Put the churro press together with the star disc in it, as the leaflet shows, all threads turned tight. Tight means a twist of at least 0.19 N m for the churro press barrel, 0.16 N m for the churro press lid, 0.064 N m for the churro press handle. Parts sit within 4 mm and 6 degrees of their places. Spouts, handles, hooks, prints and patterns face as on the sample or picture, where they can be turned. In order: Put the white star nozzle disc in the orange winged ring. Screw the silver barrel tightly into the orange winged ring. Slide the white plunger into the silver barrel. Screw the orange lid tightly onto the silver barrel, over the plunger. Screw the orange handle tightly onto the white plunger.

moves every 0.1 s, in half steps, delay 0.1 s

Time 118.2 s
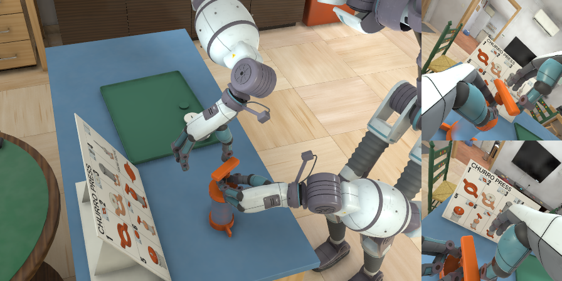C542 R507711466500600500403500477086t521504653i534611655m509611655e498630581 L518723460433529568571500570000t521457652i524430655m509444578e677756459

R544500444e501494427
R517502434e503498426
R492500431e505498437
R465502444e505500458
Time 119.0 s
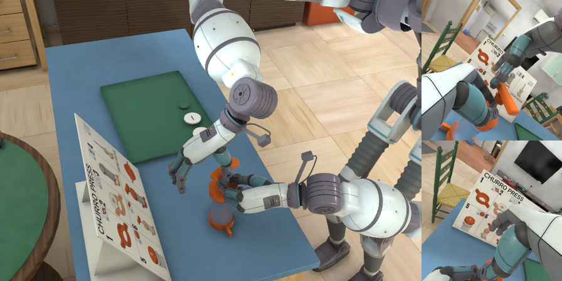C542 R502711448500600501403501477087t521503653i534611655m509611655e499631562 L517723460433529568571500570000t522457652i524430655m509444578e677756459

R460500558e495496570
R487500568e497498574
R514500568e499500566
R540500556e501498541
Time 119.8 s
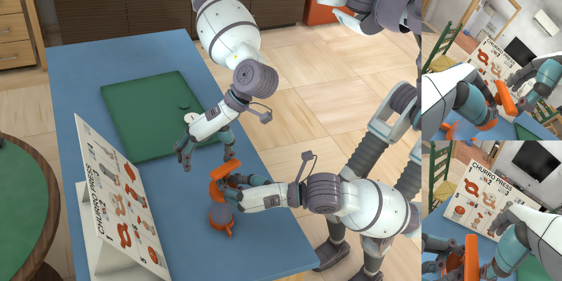C542 R508711466500600500403500477086t521504653i534611655m509611655e498631580 L518723460433529568571500570000t521457652i524430655m509444578e676757459

R535500438e501498427
R509504432e505504425
R481496432e504500444
R458502448e502504468
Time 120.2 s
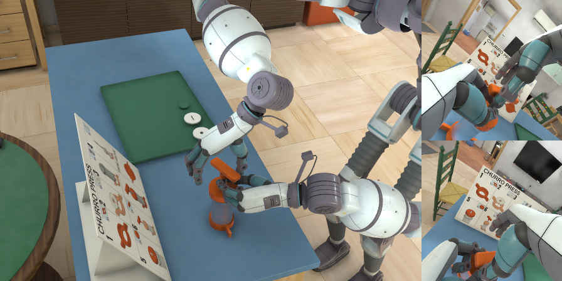C542 R513711453500600501403500477087t521504653i534611655m509611655e498630566 L517723460433529568571500570000t521457652i524430655m509444578e676757459

R441502470e500502493
R431498497t501500500e498500520
R434500522e496500544
R449500548e495498563
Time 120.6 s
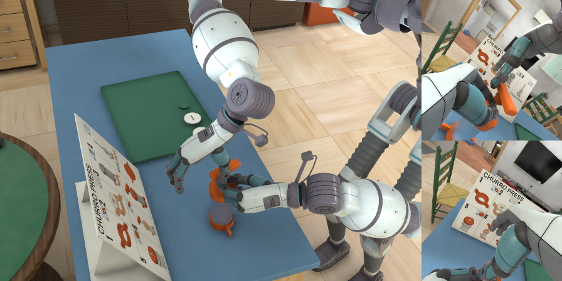C542 R501712448501600501403501477087t522503653i534611655m509611655e498631563 L517723460433529568571500570000t522457652i524430655m509444578e676757459

R469498562498498501500t500501500
R500506563500484500500t499501500
R528500551498468501500
R553500531500462500500e502496555
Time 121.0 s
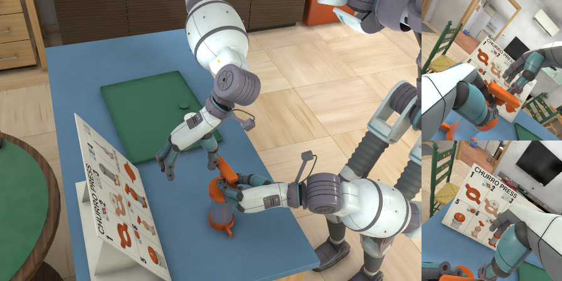C542 R497712460500600500405500469086t522504653i534611655m509611655e498631577 L517723460433529568571500570000t522457652i524430655m509444578e677756459

R570500512500462500500e502496531
R573500485500460500500e500494504
R564500467499460498500
R548504460501462497500t500499500
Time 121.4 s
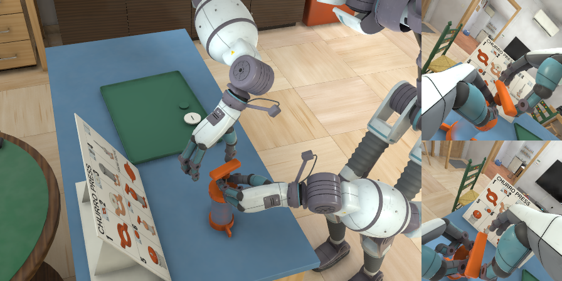C542 R511712461499600500418499443086t521505653i534611655m509611655e498630585 L518723460433529568571500570000t521457652i524430655m509444578e676757459

R532498460499462498500
R519500477499460498500
R509500495499460498500e503496521
R500500504499462498500e504490530
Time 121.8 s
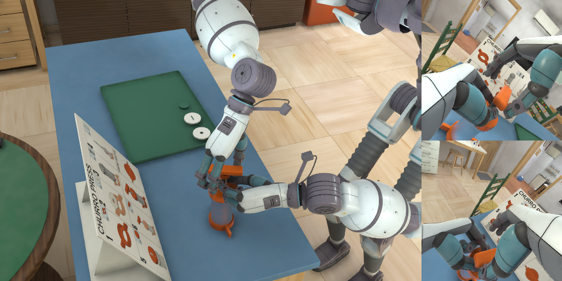C542 R517712455500600500438500422087t521504653i534611655m509611655e498631583 L517723460433529568571500570000t522457652i524430655m509444578e676757459

R498500508499462498500t500501500
R495500507499462498500
R494500506500462500500
R498498504500462500500
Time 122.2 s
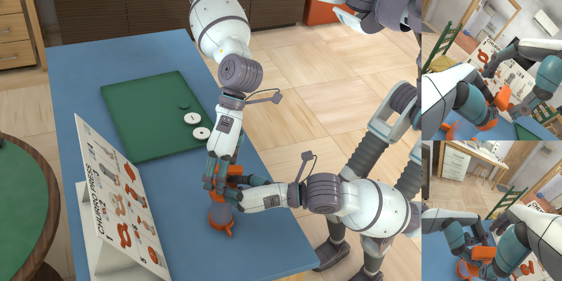C542 R517712456500600500462500407086t521504653i534611655m509611655e499629589 L517723460433529568571500570000t522457652i524430655m509444578e676757459

R501500502499464498500e503488512
R500500500499478498500
R500500500
hold
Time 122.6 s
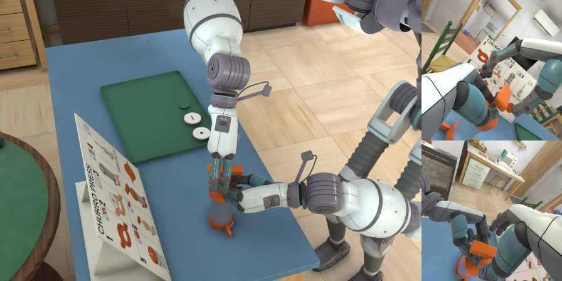C542 R517712456500600500482500402086t521504653i534611655m509611655e499627591 L517723460433529568571500570000t522457652i524430655m509444578e676757459

R501500502500500500500
hold
Rt500502500i500499500m500498500 Lt502493499i501507498
R500500500502498499500t500505500i500496500m500495500 Lt501498499i501502499
R501498502502496499500t500508500i500492500m500491500 Lt500501500i500499500
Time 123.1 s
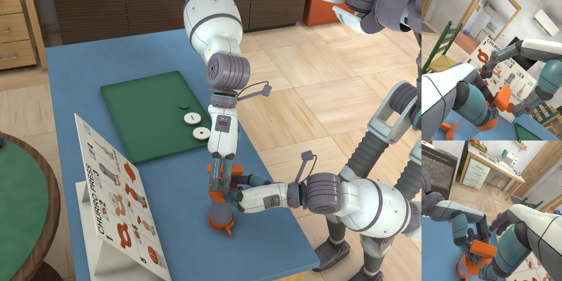C542 R517712456500600500482500402086t521505653i534611655m509611655e499627592 L517723460433529568571500570000t522457652i524430655m509444578e676757459

R502498503500492500500t500510500i500490500m500490500
R501498506500490500500t500511500i500489500m500489500 Lt500501500i500499500
R503500510500488500500t500510500i500489500m500489500 Lt500501500i500499500
R503500510502488499500t500510500i501489500m500489500 Lt500503500i499496500
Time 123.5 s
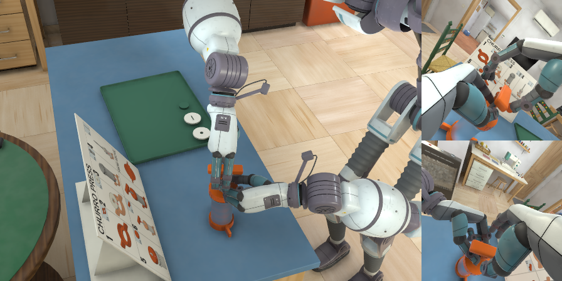C542 R517711457500600500487500401067t521515653i533607655m509600655e499627592 L518723460433529568571500570002t522458652i524429655m509444578e677757460

R503502510502488499500t500509500i501490500m500489500 L499498498t500507500i498490499m500502503
R501498506500488500500t500509500i500491500m500489500 Lt500511500i498487499m500500505
R501498506499488498500t500509500i500490500m500489500 Lt500513501i498487500m500501510
R501498506499492498500t500510500i500489500m500489500 L503500498t500511501i499490501m500499506
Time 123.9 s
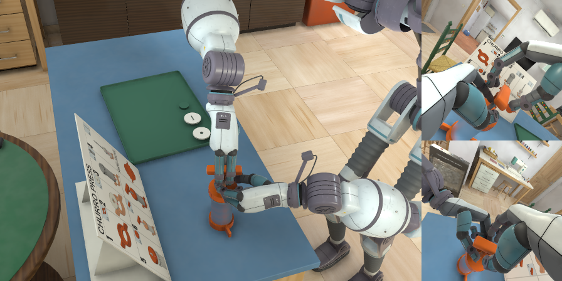C542 R518711459500600500495500400042t521527653i534593655m509585655e500627594 L517723460433529568571500570012t521465652i523420654m509445581e676757459

R500500504502494499500t500510500i500489500m500494500 L510496489t500506501m500500503
R501500502t500511500i500489500m500494500 L518492480t500502500m500500503
R502500499500498500500t500498499i500494499m500500499 L528488472m500500503
R502502499500500500500i500497500m500499499 L534486466
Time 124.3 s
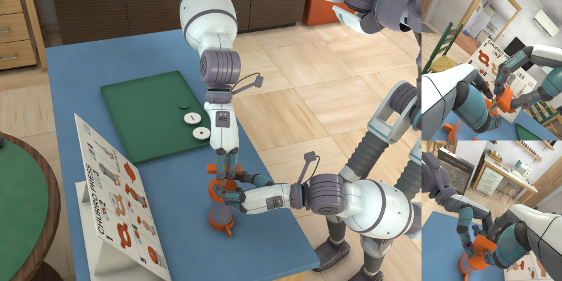C542 R518711460500600500500500400023t522535654i534579655m509578656e500627595 L519722458433529568571500570027t521475653i522410655m509445588e678756457

R500508500500510500500t501514496i499495498m499492497 L535484465m500500503
R498514501500524500500t502527493i499491497m499488496 L534484466
R498518501500542500500t503534490i498487496m499485494 L528486472
R498522501502558499500i498487496e495532491 L520490479m500501501
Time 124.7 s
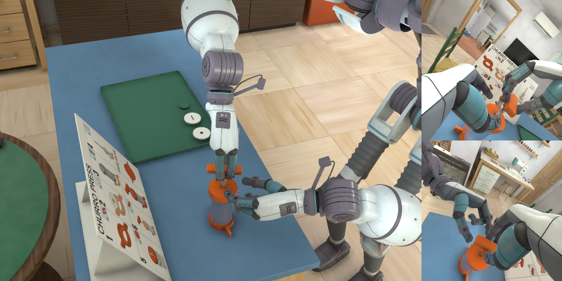C542 R518711459500600500493500400020t521536653i534577654m509577655e500628595 L527719450433529568571500570027t521474653i522410655m509445592e685754451

R498522501503572501500t503530490m499484493e492546479
R497522502501580502500i498486495e492540463 Lm500500501
R497522502501586502500e492526442 L496502498
R498522501501586502500e492518428
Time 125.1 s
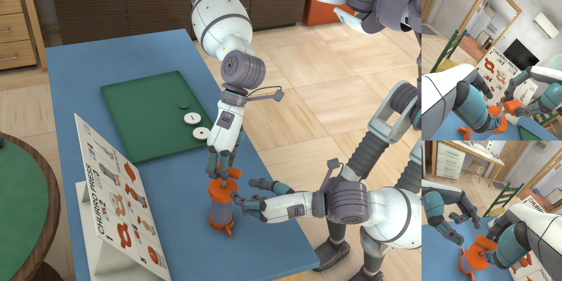C542 R518712459500600500447500415019t521537653i534577654m510578655e499633591 L530718448433529568571500570026t521474653i522410655m509446593e687753449

R500520500503578501500e494516422
R498520501503568501500e498512425
R499520503503552501500e498512441
R499520503503534501500e501510455
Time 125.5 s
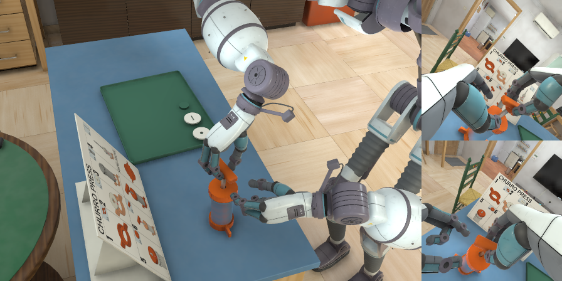C542 R517712459501600499410500457019t520537653i534576654m510578654e497635577 L530718448433529568571500570027t521474653i522410655m509445593e687753449

R501520502503518501500
R499520503
hold
hold
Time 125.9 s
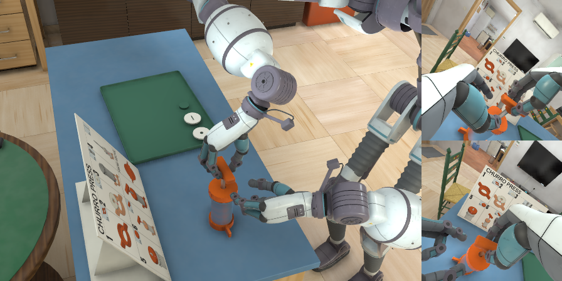C542 R517712459500600499404500471019t519537653i534576654m510578655e497636572 L530718448433529568571500570027t521474653i522410655m509445593e687753449

hold
hold
L496502498
hold
L496502498
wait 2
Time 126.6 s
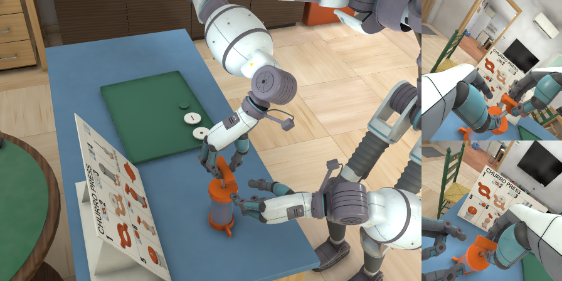C542 R517712459500600500404500471019t520537653i534576654m510578655e497636572 L529718448433529568571500570027t521474653i522410655m509445593e687753449

hold
R499516503t502516496i499493498m499491497 L509496488
R499510503t499500500i500499500m500499500 L519492477
R498506501t500499500i500501500m500501500 L527488470
R498502501 L528488472
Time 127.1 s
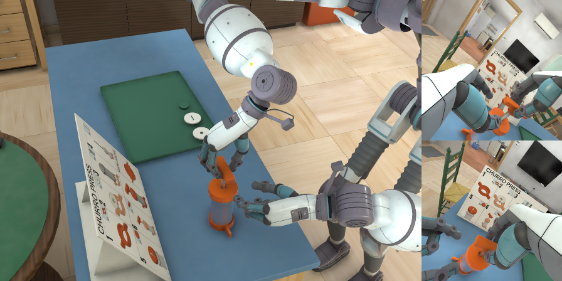C542 R517712459500600500404500472022t519536653i534577654m510579655e497636572 L532717445433529568571500570027t521474653i522410655m509445593e689752447

R499500503t500500499i500501500m500501500 L526488473
R501494502i500501500m500501500 L522490478
R500482500t500496500i500505500m500505500 L513496487
R499464498t501492500i499510500m500509499
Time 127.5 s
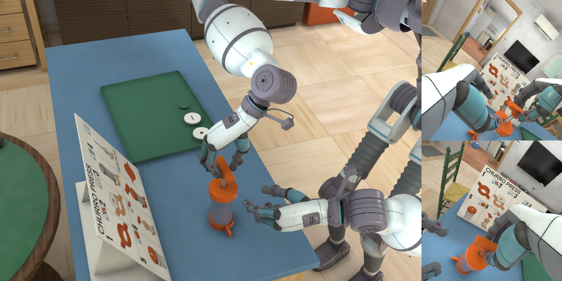C542 R517711460500600500404500472025t519534653i534579654m510581655e497635572 L537714439433529568571500570027t521474653i522410655m509445593e694750442

R500442500t502489500i500512500m499510499e501468506
R500426500t502489500i500512500m499510500e502456508 L500500500
R500418500t501489500i500511500m499510500e504456507
R502424499t500489500i500511500m500511500e505460504
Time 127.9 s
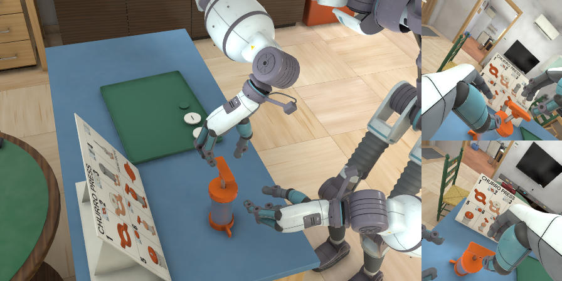C542 R517698460500600500404500472049t521523653i534593654m509593654e498629573 L537714439433529568571500570027t521474653i522410655m509445593e694750442

R501442497t500489500i500511500m500511500
R500464500t500490500i500510500m500510500
R498482501
hold
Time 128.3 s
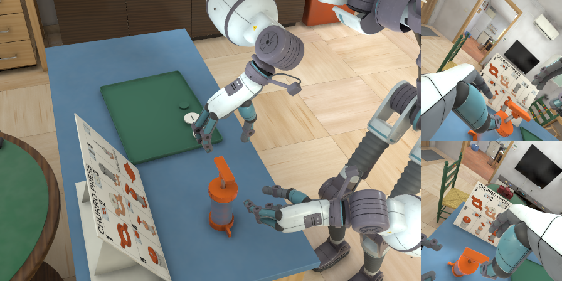C542 R517687459500600500404500472076t521510653i534606654m509606654e499623574 L537714439433529568571500570027t521474653i522410655m509445593e695750442

hold
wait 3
L503500501
hold
hold
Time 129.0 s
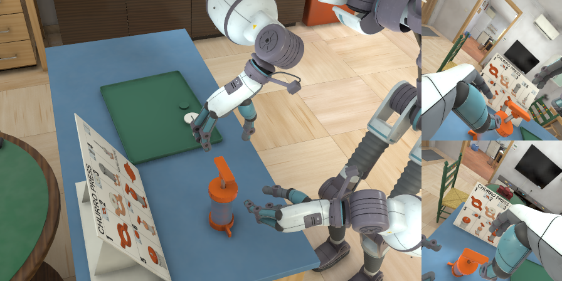C542 R517686459500600500404500472079t521508653i534608654m509608654e499623574 L538714439433529568571500570027t521474653i522410655m509445593e695750442

hold
hold
hold
hold
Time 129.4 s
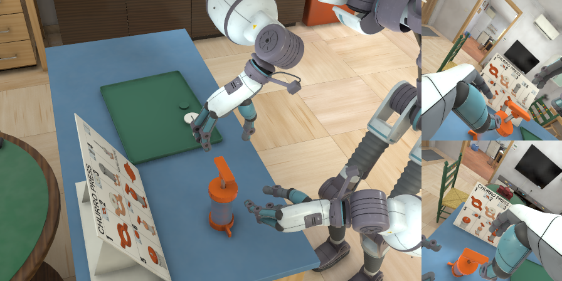C542 R517686459500600500404500472079t521508653i534608654m509608654e499623574 L538714439433529568571500570027t521474653i522410655m509445593e695750442

hold
hold
hold
hold
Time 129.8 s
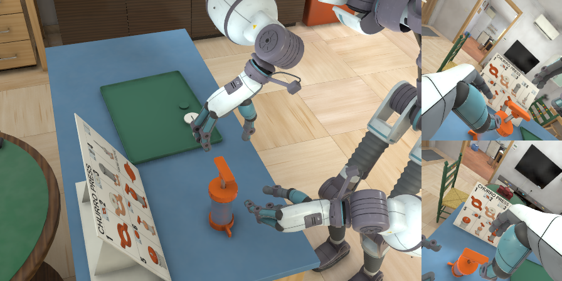C542 R517686459500600500404500472079t521508653i534608654m509608654e499623574 L538714439433529568571500570027t521474653i522410655m509445593e695750442

done
